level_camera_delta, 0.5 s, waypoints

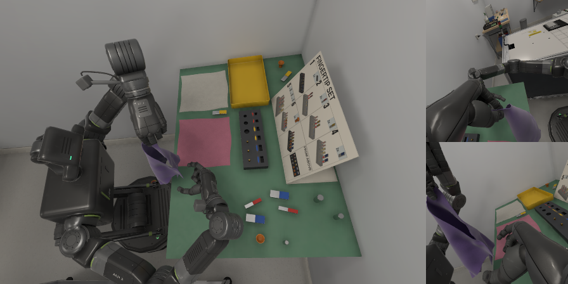R -188 653 204, -86 42 30, 33 0 94, 48, tips 15 4 125, 15 90 125, 6 44 74, -10 40 66, -22 39 60. L -252 487 261, -20 98 -8, -39 0 92, 0, tips 14 -40 125, 18 -52 126, 6 -45 63, -10 -43 56, -22 -42 51. Base. Camera 846, -13 89 45, 99 14 0

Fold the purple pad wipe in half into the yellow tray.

R500501500501500500499t500501499i500500500m500500500r500500500l500501499 L500500500500500500501t503484494i501515494m500500500r500500500l500500500 B499500500
